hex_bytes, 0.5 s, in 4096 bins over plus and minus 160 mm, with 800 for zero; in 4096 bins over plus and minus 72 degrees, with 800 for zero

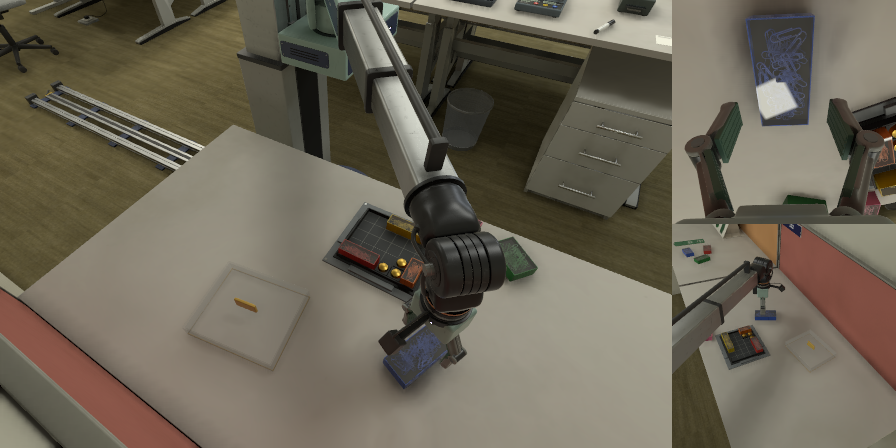R 138 585 225, 0 100 0, -59 0 81, 75. Camera 648, -2 78 63, 100 2 0

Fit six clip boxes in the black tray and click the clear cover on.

8B27F698D800807800373
